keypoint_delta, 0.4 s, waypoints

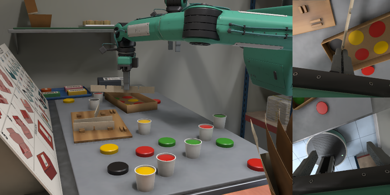R 123 93 1319, 0 100 0, -18 0 98, 110. L -76 229 1129, 0 100 0, 12 0 99, 2. Base. Camera 332, 0 23 97, 100 0 0

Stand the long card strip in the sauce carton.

R500500500 L506503535507500493493499507 B500500500
